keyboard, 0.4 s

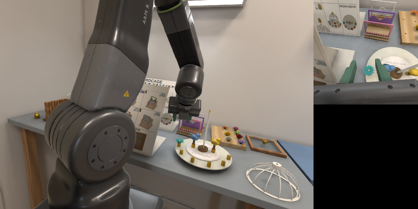R 120 211 609, 9 74 67, 99 0 -13, 44. Base. Camera 1162, 2 25 97, 100 -9 0

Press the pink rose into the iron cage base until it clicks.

> d44 r28 w67 k1 e2
